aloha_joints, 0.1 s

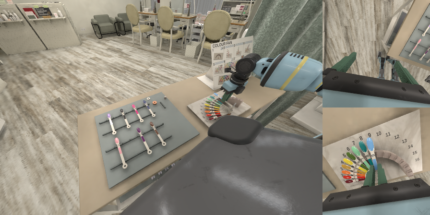R joints 121 105 -96 107 87 -82 16, 335 -603 75, 4 -2 -100, -24 -97 1, 9. L joints 146 59 -85 114 -67 108 -120, 422 288 301, 0 0 -100, 0 -100 0, 110. Torso joints 345. Base. Head -37 47. Camera 198 -48 486, 54 -41 -73, -61 -79 0
[2.549, 1.030, -1.481, 1.993, -1.165, 1.887, -2.102, 1.00, 2.119, 1.825, -1.675, 1.863, 1.522, -1.430, 0.285, 0.08, 0.345, 0.000, 0.000, 0.000, -0.652, 0.820]

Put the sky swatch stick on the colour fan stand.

[2.549, 1.029, -1.481, 1.993, -1.165, 1.887, -2.101, 1.00, 2.092, 1.779, -1.696, 1.815, 1.533, -1.437, 0.281, 0.00, 0.345, 0.000, 0.000, 0.000, -0.651, 0.820]
